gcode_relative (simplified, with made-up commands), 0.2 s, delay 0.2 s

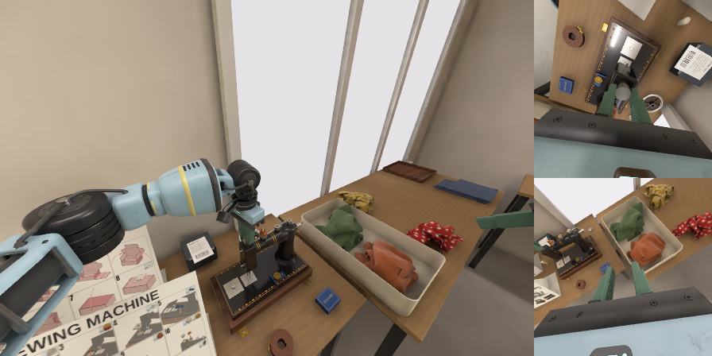R 376 -409 1249, 66 17 -73, 24 -97 -1, 30. L 522 71 1056, -1 1 -100, 68 73 0, 25. Base. Camera 115 2 1465, 89 2 -45, 2 -100 0

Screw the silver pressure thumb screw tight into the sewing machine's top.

T2 G91 G1 X0.0 Y0.0 Z0.0 A0.0 B0.0 C0.0 S39.6
